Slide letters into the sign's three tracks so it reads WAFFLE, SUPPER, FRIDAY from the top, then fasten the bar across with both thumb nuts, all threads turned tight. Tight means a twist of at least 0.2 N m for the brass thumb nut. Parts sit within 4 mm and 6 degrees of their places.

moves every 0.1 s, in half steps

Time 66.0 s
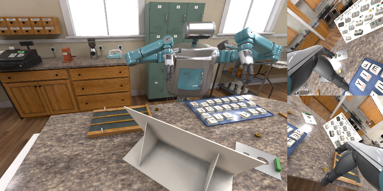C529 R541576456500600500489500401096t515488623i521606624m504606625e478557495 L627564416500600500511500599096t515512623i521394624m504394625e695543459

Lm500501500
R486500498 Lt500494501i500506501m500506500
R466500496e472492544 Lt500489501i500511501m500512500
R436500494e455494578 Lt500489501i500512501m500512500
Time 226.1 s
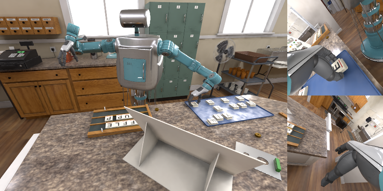C529 R374557474500600500466500406096t515488623i521606624m504606625e355547553 L593631457498600499597502525043t515483625i521425626m504425626e606580529

Lt501488498i500508498m500503499
Lt502477495i500515497m500507498
L500490500t502473493i499517496m500508498
L498474500t502476494i499515496
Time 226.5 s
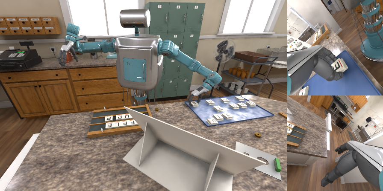C529 R375557474500600500466500406096t515488623i521606624m504606625e355547553 L593630457498600499597502526039t515480624i521427625m504426625e606579529

L487460496t502478495m500508498
L467456491t502481496i500514497m500507498
L435468479t501483497i500512498m500506499e506494489
L404484470498500500500t501485497i500510498m500505499e506500479
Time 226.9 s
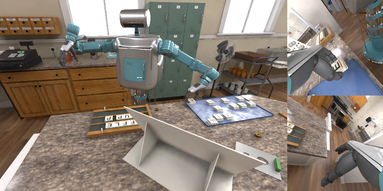C529 R375557474500600500466500406096t515488623i521606624m504606625e355547553 L582622454499600499597502525039t515481624i521427625m504427625e608578528

L384494465496502499500t501487498i500509498m500504499
L379496462t501489498i500508499
L379496460498502502500t501490498i500507499
L379496462496502501500m500503499
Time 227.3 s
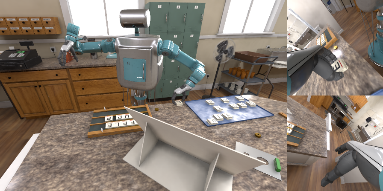C529 R374557474500600500466500406096t515488623i521606624m504606625e355547553 L557621446499600498597501524040t515482624i521427626m504427625e609579517

L377496461t501490499
L377496461496502501500t501489498
L383496462t501488498i499508498m500504499e481504395
L388496463e461524402
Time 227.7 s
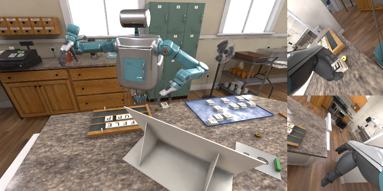C529 R374557474500600500466500406096t515488623i521606624m504606625e355547553 L534621439500600496597501523040t515481624i521427626m504427625e607578495

L385496463496502501500e436550410
L379496462t501486498i500509499e411566414
L377496460496502501500e395566422
L377498461i500509498
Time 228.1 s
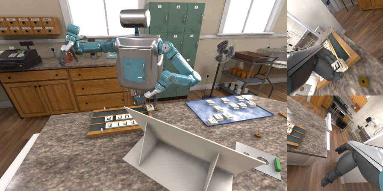C529 R374557474500600500466500406096t515488623i521606624m504606625e355547553 L505620430500600494598502521039t515481624i521427626m504427625e589590477

L377498461496502501500t501487498
L377498461t501488498i500508498
L377500461496502501500t501489498
L379500462
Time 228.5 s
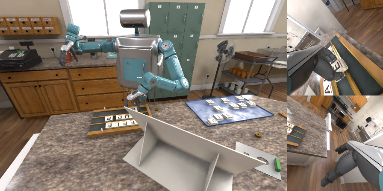C529 R374557474500600500466500406096t515488623i521606624m504606625e355547553 L479620423500600492598502520040t515481624i521427625m504427625e564596464

L379500462496502499500t501488498i499508499
L377500461
L377500461496502501500t501486498
L379500462496502501500
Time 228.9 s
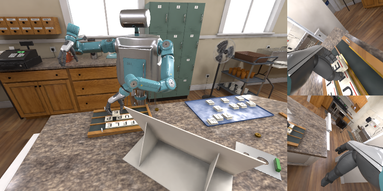C529 R374557474500600500466500406096t515488623i521606624m504606625e355547553 L456620416500600491598502519040t515481624i521427626m504427625e539593456

L379500462496502501500t500488498
L381500462496502501500t500489498i500508498
L400500469t500490498i500507498m500503499
L429500478496500499500i500507499e430446495
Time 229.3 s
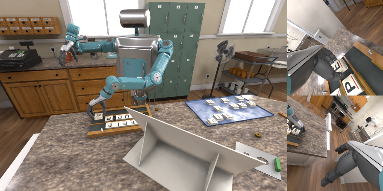C529 R374557474500600500466500406096t515488623i521606624m504606625e355547553 L430620408500599489598502517040t515482624i521427625m504427625e515581454

L462500488t501488498i500507499e464464494
L487500494498500502500t501485497i500509498m501504499
Lt501486498
hold
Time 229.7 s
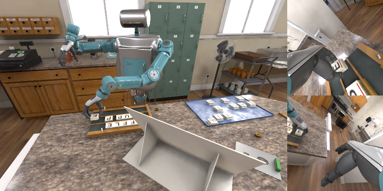C529 R375557474500600500466500406096t515488623i521606624m504606625e355547553 L426620407500599488598502517039t515481624i521427625m505426625e510577453

Lm500505499
hold
hold
L502514500500498498500
L502528500501496496500e500494498
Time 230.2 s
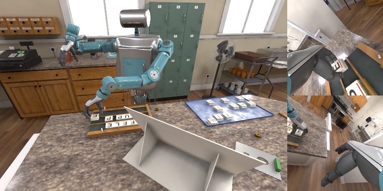C529 R374557474500600500466500406096t515488623i521606624m504606625e355547553 L426620407500599488598502518039t515481624i521428625m505427625e510577453

L502530500e503494496
L502522498e505498497
L503516509e509504497
L502508512502500500500e513504496
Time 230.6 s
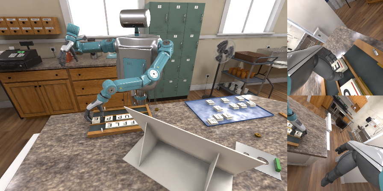C529 R374557474500600500466500406096t515488623i521606624m504606625e355547553 L427626407502599488598500519039t515481624i521428625m505427625e511577453

L507506509512500502500t502487498i499508499m500504499e507494493
L514508502522500504500e502486490
L520508499520500503500e510494491
L526506502t503488498e524508492
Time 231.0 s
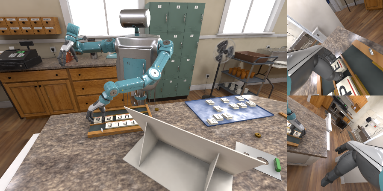C529 R374557474500600500466500406096t515488623i521606624m504606625e355547553 L430627408500600499598500519040t514481624i521427625m504426625e513575451

L534502504504500501500
L540502505t502491499i500506499m500503500
L543500507500502500500t500497500i500502500m500501500
L545498509500504500500t499500500i500499500m500499500
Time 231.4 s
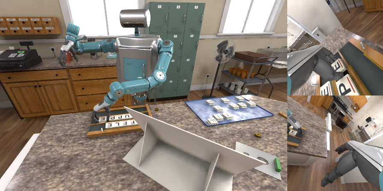C529 R374557474500600500466500406096t515488623i521606624m504606625e355547553 L437627409500600500598500519040t515482625i521427626m504426626e522579449

L541498509t499501500i500499500m500498500
L534498506t500502500i500498500m500498500
L524498504t500502500i500498500m500498500
L516498503t500504500i500496500m500496500
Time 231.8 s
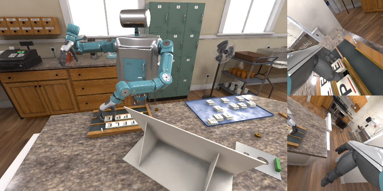C529 R375557474500600500466500406096t515488623i521606624m504606625e355547553 L445627410500600500598500518044t515483625i521425626m504424626e531582449

L508498501
hold
L500500500
hold
hold
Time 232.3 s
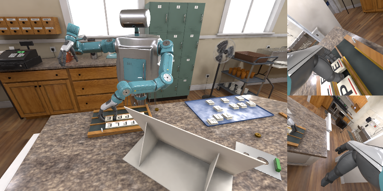C529 R374557474500600500466500406096t515488623i521606624m504606625e355547553 L446627411500600500598500518051t514486625i521421626m504420626e532582449

L500492500t500501500i500498500
L500482500
L500470500t501500500i500499500
L500462500
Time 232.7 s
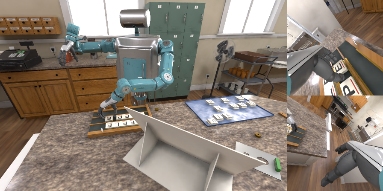C529 R374557474500600500466500406096t515488623i521606624m504606625e355547553 L446622411500600500598501518052t515487625i521420626m504420626e532581448

L500464500
L502474500
L500486498
hold
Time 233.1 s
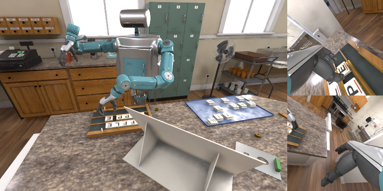C529 R375557474500600500466500406096t515488623i521606624m504606625e355547553 L446617411500600500598501518052t515487625i521420626m504420626e532579446

L500500500
hold
B500501500
B497508500
B493520500
L504500501500500500500 B489533500
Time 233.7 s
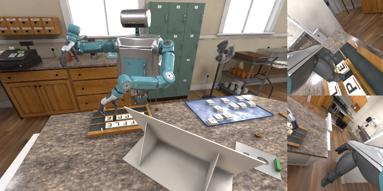C529 R376558474500600500466500406096t515488623i521606624m504606625e359547553 L448618411500600500598500518052t515487625i521420626m504420626e536579446

B485544500
B482551499
B481554499
B482553500
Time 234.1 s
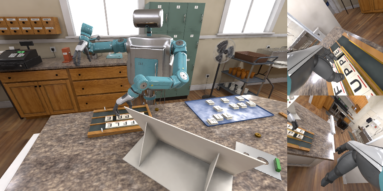C529 R401557474500600500466500406096t515488623i521606624m504606625e382547553 L473617410500600500598500518052t515487625i521420626m504420626e559579446

B484548500
B487539500
B491527500
L496500501 B495514500
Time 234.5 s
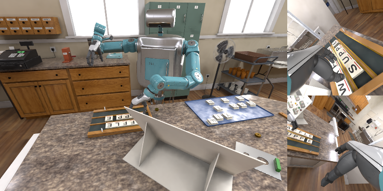C529 R420557473500600500466500406096t515488623i521606624m504606625e401547552 L491617410500600500598500518052t515487625i521420626m504420626e578579445

hold
hold
hold
hold
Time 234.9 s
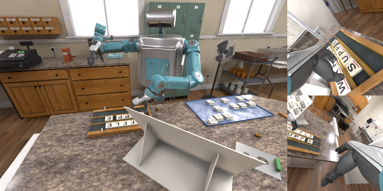C529 R421557474500600500465500406096t515488623i521606624m504606625e401547552 L492617410500600500598500518052t515487625i521420626m504420626e579579445

hold
hold
hold
hold
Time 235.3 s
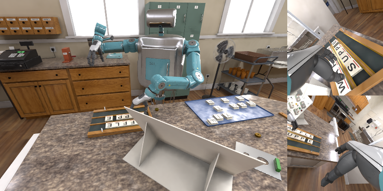C529 R421557474500600500466500406096t515488623i521606624m504606625e401547552 L492617410500600500598500518052t515487625i521420626m504420626e579579445

Le490514511
Le483528519
Le478530525
Le476528524
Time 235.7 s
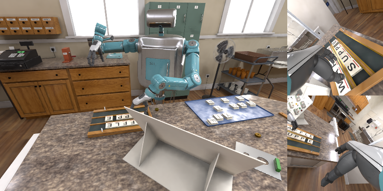C529 R421557474500600500466500406096t515488623i521606624m504606625e402547552 L493617410500600500598500518052t515487625i521420626m504420626e576583449

Le476524522
hold
hold
L504500501
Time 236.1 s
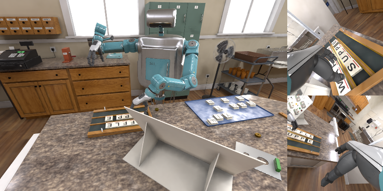C529 R421557474500600500466500406096t515488623i521606624m504606625e402547552 L493617410500600500598500518052t515487625i521420626m504420626e573586452

L523500508
L546502516
L577502527e579528511
L601502537
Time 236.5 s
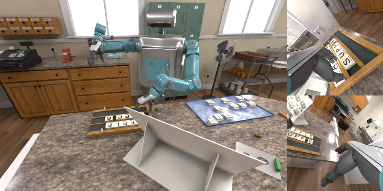C529 R421557474500600500466500406096t515488623i521606624m504606625e402547552 L502618413500600500598500518052t515487625i521420626m504420626e583590453

L615504541
L617504541
L615504541
L615504541
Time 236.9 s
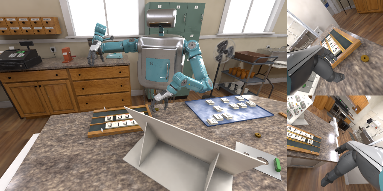C529 R421557474500600500466500406096t515488623i521606624m504606625e402547552 L527618421499600499598501518052t515487625i521420626m504420626e607595460

L617504541
L617504541
L615504541502502500500
L615504541
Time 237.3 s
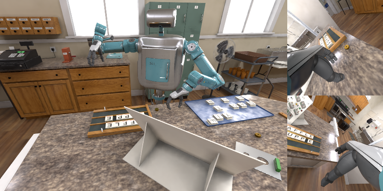C529 R421557474500600500466500406096t515488623i521606624m504606625e402547552 L552619430499600499598501517052t515487625i521420626m504420626e631592472

L617504541e603448578
L617502541e594440584
L611502541e572452591
L609504538e549472597
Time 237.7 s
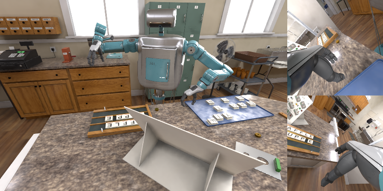C529 R421557474500600500466500406096t515488623i521606624m504606625e402547552 L577619439499600499599501517052t515487625i521420626m504420626e651581490

L613504539e530490604
L617504540
L617504540
L617506540
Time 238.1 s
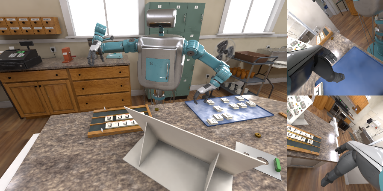C529 R421557474500600500466500406096t515488623i521606624m504606625e402547552 L601620447499600499599501517052t515487625i521420626m504420626e655580512

L617506541500500500500
L617506541
L619504542
L619506542
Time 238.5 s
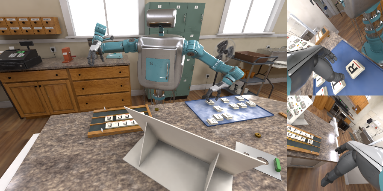C529 R421557474500600500466500406096t515488623i521606624m504606625e402547552 L623620454498600499599502516052t515487625i521420626m504420626e654579526

L617506541
L617506541
L618506544
L618506544
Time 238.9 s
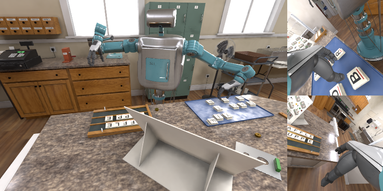C529 R421557474500600500466500406096t515488623i521606624m504606625e402547552 L651621464498600499599502516052t515487625i521420626m504420626e654576531

L616504543
L616506543502500500500
L616506543
L613506541
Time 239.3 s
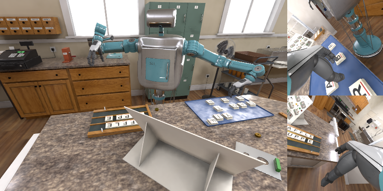C529 R421557474500600500466500406096t515488623i521606624m504606625e402547552 L676622473497600499599503516052t515487625i521420626m504420626e658571527

L591506535
L567504525
L536504516
L513504508
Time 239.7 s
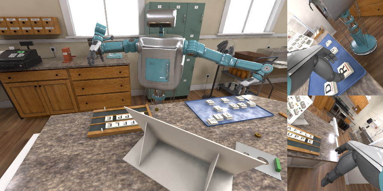C529 R421557474500600500466500406096t515488623i521606624m504606625e402547552 L690622477497600499599503516052t515487625i521420626m504420626e661566518

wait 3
L500500500
hold
hold
L500516502
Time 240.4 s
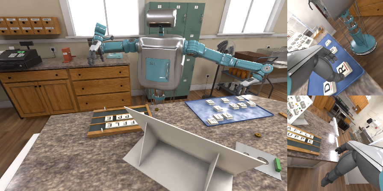C529 R421557474500600500466500406096t515488623i521606624m504606625e402547552 L691622478498600500599502516052t515487625i521420626m504420626e661566518

L498530502
L498534500
L500532500t500497500i500503500m500503500
L500524500t500495500i500505500m500505500
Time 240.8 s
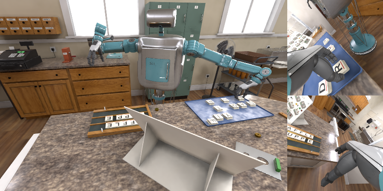C529 R421557474500600500466500406096t515488623i521606624m504606625e402547552 L691628478498600500599502516052t515487625i521420626m504421626e660568517

L500516500t500495500i500505500m500505500
Lt500495500i500505500m500504500
Lt500499500i500501500m500501500
L500502500t500489498i500507499m500504499
Lt501478495i500514497m500507498
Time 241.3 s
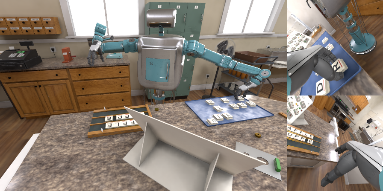C529 R421557474500600500466500406096t515488623i521606624m504606625e402547552 L691631478498600500599502516041t515482625i521426626m504426626e660569516

L500492500t502474493i500517496m500509497e503490505
L500480500t502479495i500514497m500508498
L500466500t501481496m500509498
L500458500t501483497i499512497m500508498
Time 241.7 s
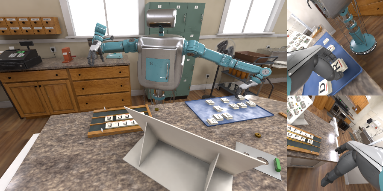C529 R421557474500600500466500406096t515488623i521606624m504606625e402547552 L691627478498600500599502516039t515480624i521427626m504426625e661567517

L500460502500500498500t501486498i499511498m500507499
L500470500501500496500t501488498i500509499m500505499
L500484500t501489498i500507499
Lt501490499i500506499m500504499
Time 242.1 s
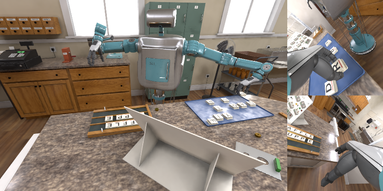C529 R421557474500600500466500406096t515488623i521606624m504606625e402547552 L691620478500600500599500516039t515482625i521427626m504427626e661565520

Lt500492499i500504499m500503499
Lt500493499
Lt500494499i500503499m500502499 B500499500
Lt500493499 B503492498
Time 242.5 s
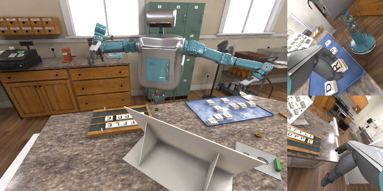C529 R421557474500600500466500406096t515488623i521606624m504606625e401547552 L691620478500600500599500516040t515482625i521427625m504427626e661565520

Lt501490498i500505499m500503499 B508479493
Lt501487498i500507499m500504499 B513465488
L492494499500500498500t501485498i500509499m500505499 B517455485
L494496501t501485497 B519449484
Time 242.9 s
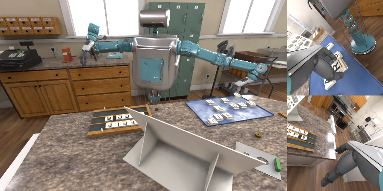C529 R404557477500600500463500407096t515488623i521606624m504606625e387547556 L674620473500600500599500513039t516481624i521427625m504427625e646565516

B519449484
Lt501488498i499508498 B517453485
Lt500490498 B514461487
Lt500491499i500507499m500505499 B510473491
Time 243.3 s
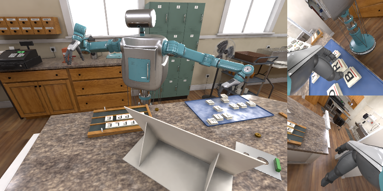C529 R381557483500600500459500409096t515488623i521606624m504606625e366547564 L650620468500600500600500509039t516481624i521427626m504427626e622565512

Lt500490499 B505487496
Lt501489498
Lm500504499
Lt501490499i499505499m500503499
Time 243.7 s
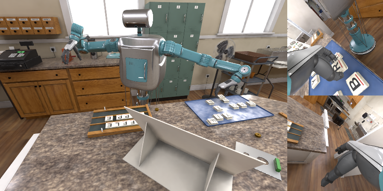C529 R376557485500600500458500409096t515488623i521606624m504606625e362547565 L644621467500600500600500508040t516482624i521427626m504427626e618565511

Lt500491499
hold
Li500505499
hold
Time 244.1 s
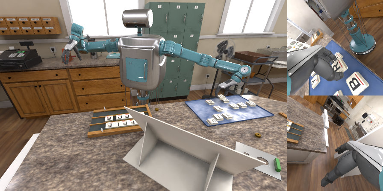C529 R375557485500600500458500409096t515488623i521606624m504606625e362547565 L644620467500600500600500508040t516482625i520427626m504427625e619565511

hold
L477500494
L450500486
L419500477498498500500
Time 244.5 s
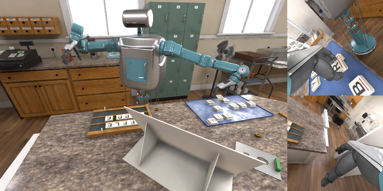C529 R375557485500600500458500409096t515488623i521606624m504606625e362547565 L639621465500600500600500508040t516482625i521427626m504427625e618567515

L395498471
L382498468498498502500
L380500466e482528525
L380500466498498502500e485522516
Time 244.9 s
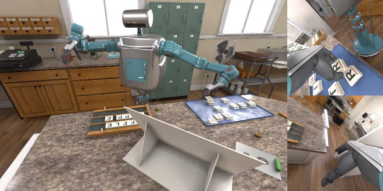C529 R375557485500600500458500409096t515488623i521606624m504606625e362547565 L615620459501600499600499509040t515482625i521427626m504427625e614573522

L378500466497498504500e487522506
L378498466497498504500
L380500466
L380500466498500502500
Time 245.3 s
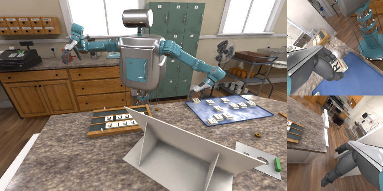C529 R375557485500600500458500409096t515488623i521606624m504606625e362547565 L589620452501600498599499510040t515482625i521427626m504427625e611578521

L380498466496498501500
L380498466
L380500466
L380500466498500502500
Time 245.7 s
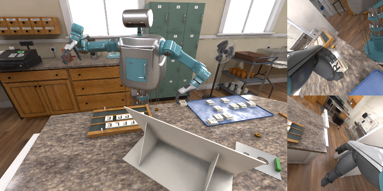C529 R375557485500600500458500409096t515488623i521606624m504606625e362547565 L563620445501600496599499511040t515482625i521427626m504427625e611581511

L380498466495498503500
L380498466
L380500464498498502500
L380500464t500490498i500506499
